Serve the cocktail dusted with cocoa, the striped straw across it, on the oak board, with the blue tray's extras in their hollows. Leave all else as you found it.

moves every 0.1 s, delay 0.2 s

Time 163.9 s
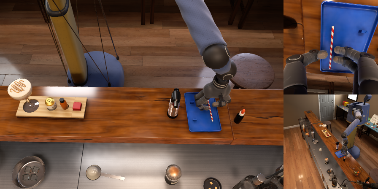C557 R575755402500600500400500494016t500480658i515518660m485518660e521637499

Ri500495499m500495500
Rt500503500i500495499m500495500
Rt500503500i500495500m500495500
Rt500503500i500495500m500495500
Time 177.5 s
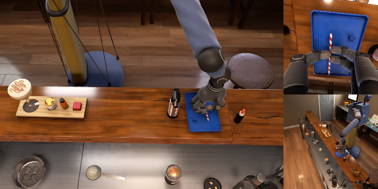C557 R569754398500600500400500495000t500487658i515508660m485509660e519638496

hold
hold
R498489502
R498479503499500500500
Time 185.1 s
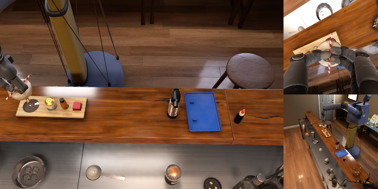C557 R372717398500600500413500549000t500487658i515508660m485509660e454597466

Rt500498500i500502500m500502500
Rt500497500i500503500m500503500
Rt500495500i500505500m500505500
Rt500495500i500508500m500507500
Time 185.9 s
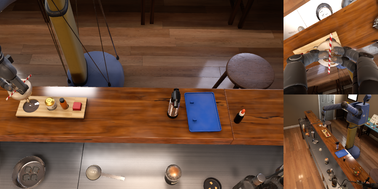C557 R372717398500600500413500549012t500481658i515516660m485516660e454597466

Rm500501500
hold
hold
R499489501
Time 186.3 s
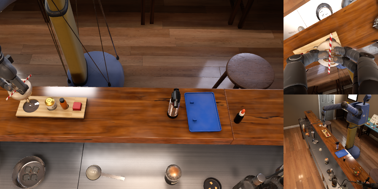C557 R372717398500600500413500549014t500481658i515517660m485517660e454597466

R499479502499500501500t500496500i500504500m500504500
R500472503497499502500t500487501i500513500m500512500
R501470503493499503500t500481504i500521506m500520506e513488513
R502474504487500506500t500481512i500523516m500523516e524481523
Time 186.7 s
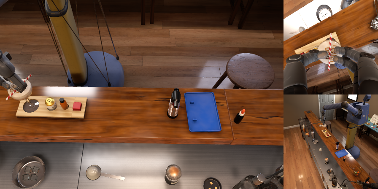C557 R372712398499600499412500548018t500479658i515519660m485519660e455595467

R502481507482500510500t500483515e537481531
R503483509476500513500m500508509e544478541
R503484510471501515500i500503503m500503503e543475548
R503485513470501516500i500501501e546489544
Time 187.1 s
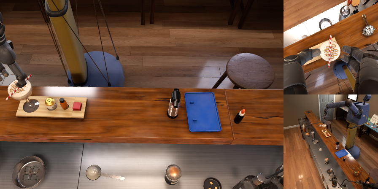C557 R372702399488597478412500548066t500456672i515544675m485544675e466586478

R503487514472500516500e551510532
R502491510478500514500e544521519
R501495506485500509500e530521508
R499498503492500505500e516514502
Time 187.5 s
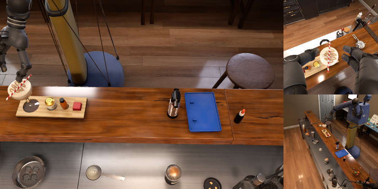C557 R373696403469575442412500548070t500453675i515546677m485546676e485580496

hold
hold
R497498503
hold
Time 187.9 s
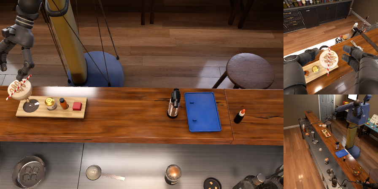C557 R374695403464567435412499548070t500453675i515546677m485546676e493585499

hold
hold
hold
hold
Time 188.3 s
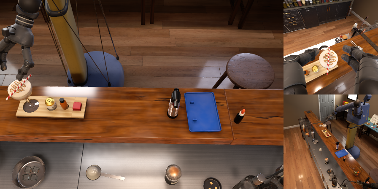C557 R374695404464567435412499548070t500453675i515546677m485546676e494585500

hold
hold
hold
hold
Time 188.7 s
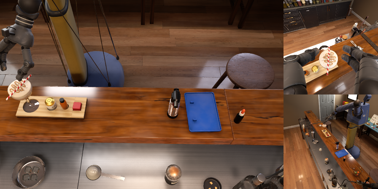C557 R374695403464567435412499548070t500453675i515546677m485546676e493585500

hold
R498499501
R497499501
hold
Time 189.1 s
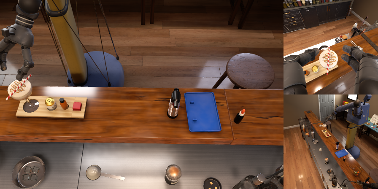C557 R374695403464567435412499548070t500453675i515546677m485546676e493585500

hold
hold
R501492505499500499500
R503485510
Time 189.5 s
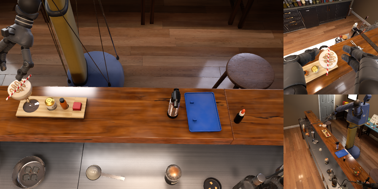C557 R373695403464567435412499548070t500453675i515546677m485546676e493585499

R506476517
R509469521
R510466523
R509469522e509487529
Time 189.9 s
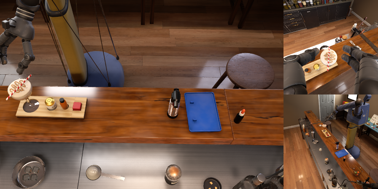C557 R376688408464566434412500548070t500453675i515546677m485546676e495581505

R506476516
R503484510
R500492504
hold
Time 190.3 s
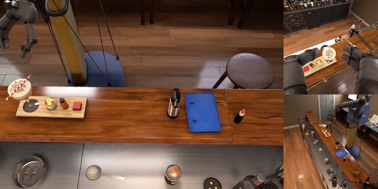C557 R380676416464566434412500548070t500453675i515546677m485546676e500575518

hold
hold
hold
hold
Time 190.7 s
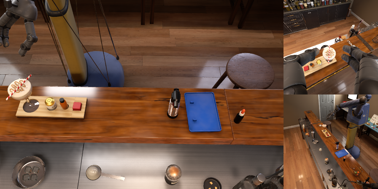C557 R381675416464567434412500548070t500453675i515546677m485546676e500574520

R498498502
R498498502
hold
hold
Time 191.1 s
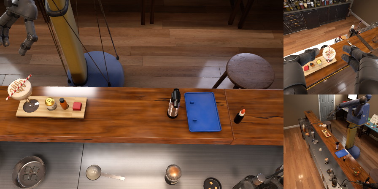C557 R381675417464566434412500548070t500453675i515546677m485546676e501574520

hold
hold
hold
hold
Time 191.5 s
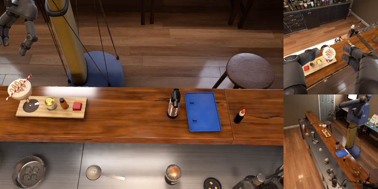C557 R381675417464567434412500548070t500453675i515546677m485546676e501574520

hold
hold
hold
hold
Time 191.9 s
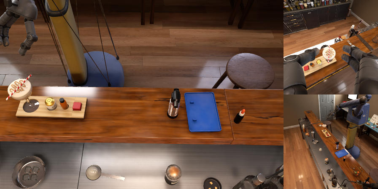C557 R381675417464567434412500548070t500453675i515546677m485546676e501574520

hold
hold
hold
hold
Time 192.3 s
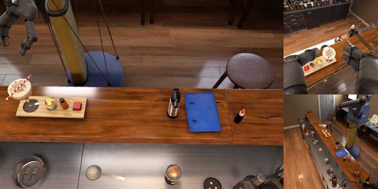C557 R381675417464567434412500548070t500453675i515546677m485546676e501574520

hold
hold
hold
hold
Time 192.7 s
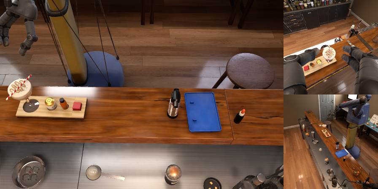C557 R381675417464567434412500548070t500453675i515546677m485546676e501574520

hold
hold
hold
hold
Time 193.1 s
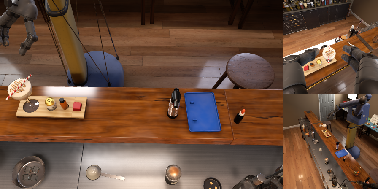C557 R381675417464567434412500548070t500453675i515546677m485546676e501574520

done
